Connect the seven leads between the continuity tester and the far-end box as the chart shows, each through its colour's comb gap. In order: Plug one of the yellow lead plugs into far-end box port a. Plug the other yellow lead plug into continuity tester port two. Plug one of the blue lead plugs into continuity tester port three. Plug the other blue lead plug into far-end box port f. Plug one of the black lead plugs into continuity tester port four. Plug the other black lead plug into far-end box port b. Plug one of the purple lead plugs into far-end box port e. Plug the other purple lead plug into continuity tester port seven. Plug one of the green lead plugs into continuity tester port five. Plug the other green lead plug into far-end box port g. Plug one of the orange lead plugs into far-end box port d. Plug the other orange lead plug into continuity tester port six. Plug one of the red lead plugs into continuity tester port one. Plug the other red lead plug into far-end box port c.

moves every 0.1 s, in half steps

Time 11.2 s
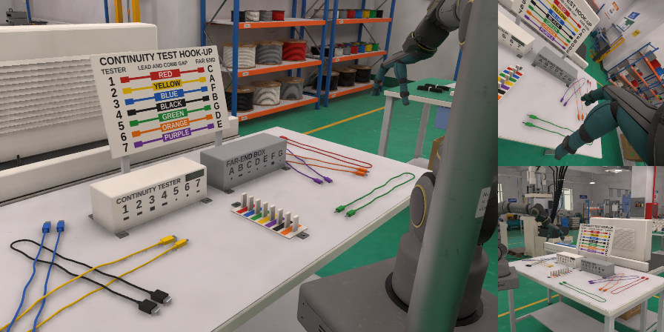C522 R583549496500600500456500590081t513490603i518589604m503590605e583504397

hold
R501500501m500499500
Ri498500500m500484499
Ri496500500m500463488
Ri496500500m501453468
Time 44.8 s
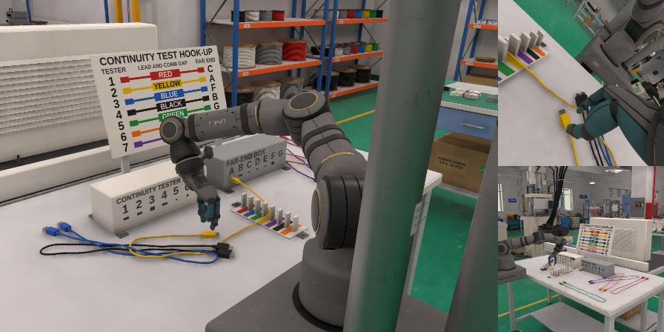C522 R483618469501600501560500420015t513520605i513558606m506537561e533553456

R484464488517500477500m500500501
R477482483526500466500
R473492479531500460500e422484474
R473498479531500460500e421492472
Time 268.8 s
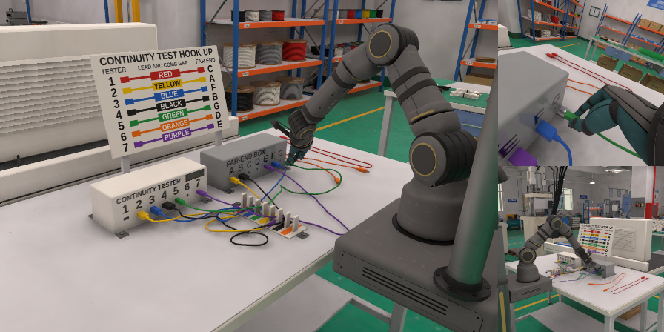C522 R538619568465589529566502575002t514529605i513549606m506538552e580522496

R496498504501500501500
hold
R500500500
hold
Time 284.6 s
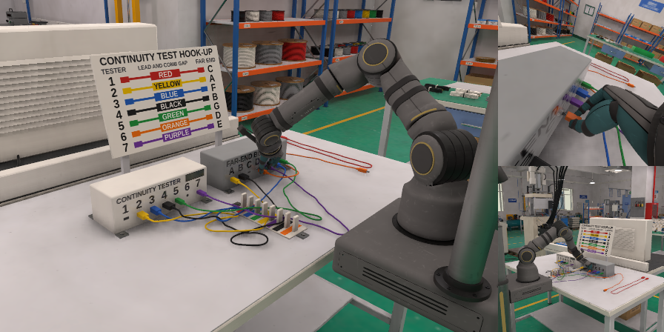C522 R517619551468590530571501571001t513529604i514548605m506538553e578533504

R493500504500502500500t505527488i505474486
R490500504500504500500i505473485
R487500504i505473485
R486500505500504500500
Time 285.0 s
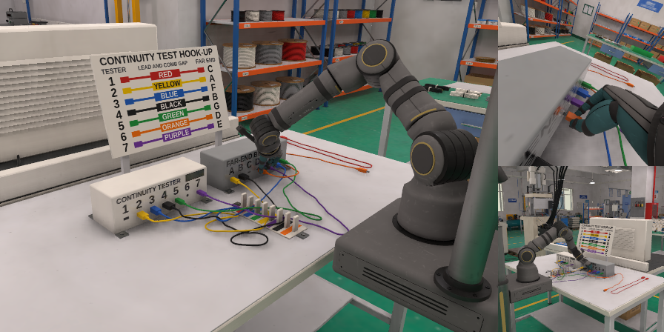C522 R517619552469590531572501570000t512530604i513548605m506538553e577533504

R484500506
R483502508500502500500
R481502509
R480502510
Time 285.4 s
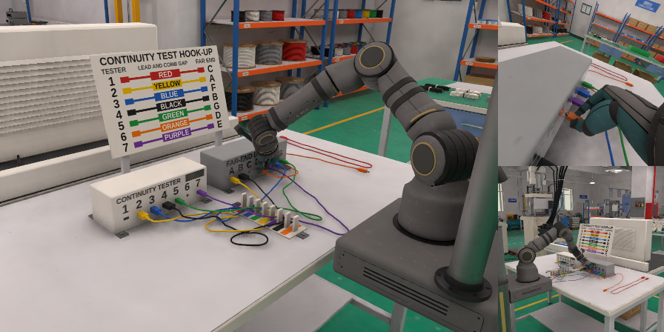C522 R516619552470590531573501568000t511530604i513548605m506538553e575535504

R480502510
R481500512t509526488
R481502512
R484502512
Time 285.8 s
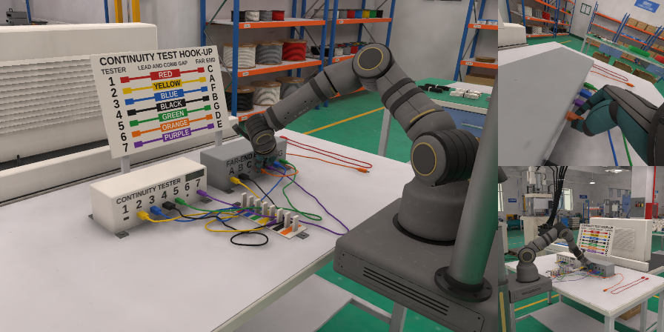C522 R515619553470590531573501568000t510531604i513549606m506538553e575535505

Rt506526487
hold
hold
hold
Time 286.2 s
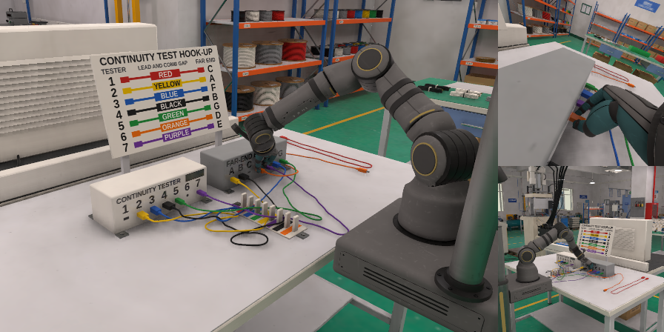C522 R514619553470590531573501568000t508532603i513549606m506538553e574536505

hold
R497504503t504513495i503485494
R506504497501496501500t501500500i500499500
R513504493501494501500t501499500i500501500
R519502491500494500500t500499500i499501500
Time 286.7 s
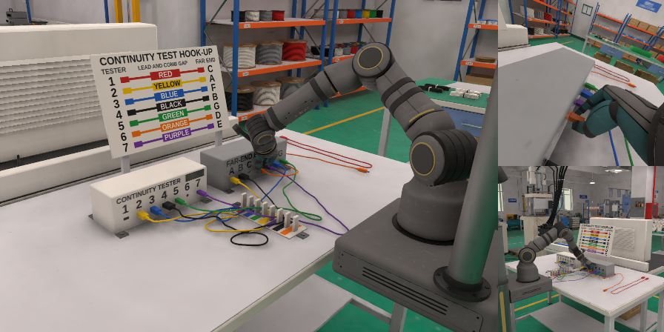C522 R514619553469590531572501569002t508530603i513551606m506538553e575535504

R519498491t500499500i500502500
R515490492t499498500i499502500
R510482493t502495500i500505499m500500503
R510472493500498500500t504494500i500504499m500499503e519482494
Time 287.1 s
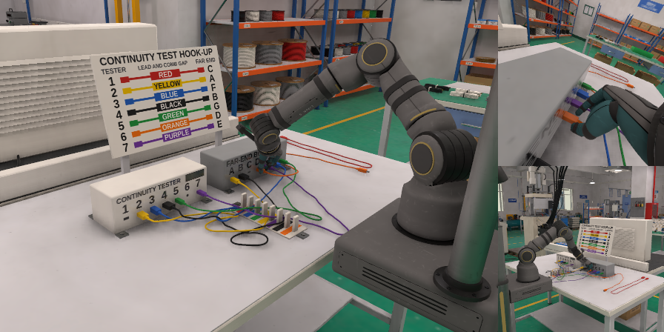C522 R517618552469590530571501570007t508526604i513553606m506537553e577532504

R523460484500490500500t504496501m500499507
R536454478500480500500t503499501i500501500
R546460479500458500500
R550474487500438500500m499500502
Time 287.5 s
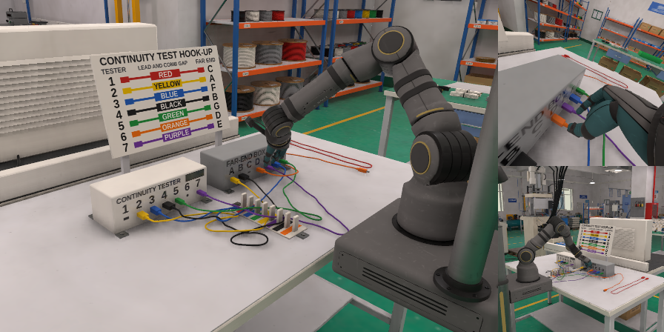C522 R522611549465590526561501579011t512523605i513556605m506536560e584525500

R553490495500424500500m499500502
R550498498500416500500
R548502499499414499500e575464464
R547502501499412499500e573476474
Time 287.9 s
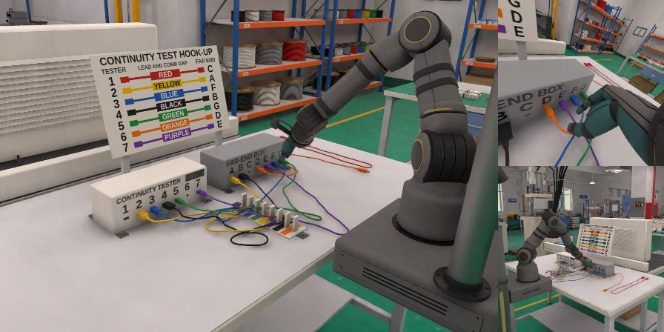C522 R529611548457590509521500598011t513523605i513556605m505536562e596517493

R545502502499412499500e577490489
R544502501499412499500
R544504501500412500500
R544504503500412500500
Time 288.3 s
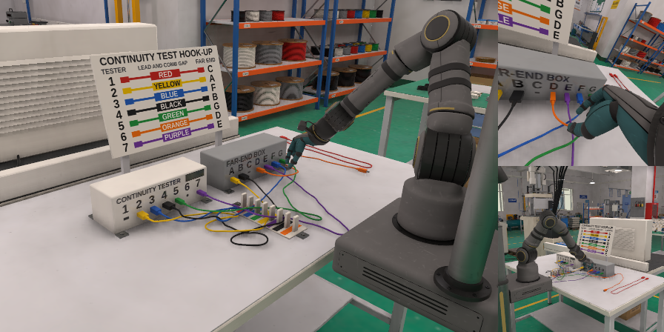C522 R536611547459590489474500597011t513523605i513556605m505536562e608516492

R542502505499412501500
R541500506499412501500
R539502505499412501500
R541502503500412500500
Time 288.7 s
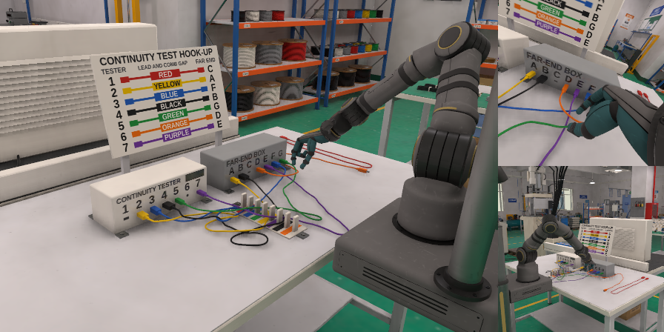C522 R542612547468590471433500574011t513523605i513556605m505536562e618522497

R541502503500412500500
R541502503500412500500
R540502502499412501500
R538504500499412501500
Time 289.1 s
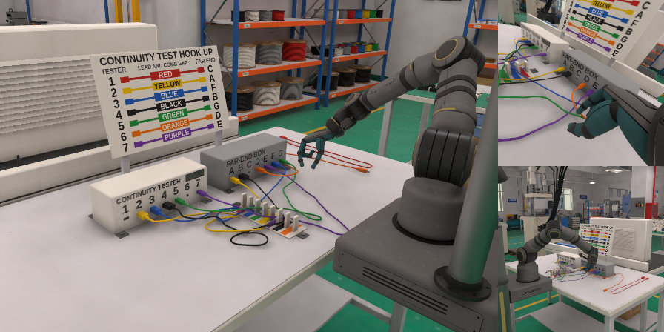C522 R549612547485590460406500535011t513523605i513556605m505536562e621530503

R537504499499412499500
R537504499499412499500
R538502497499412499500
R538502497499412499500
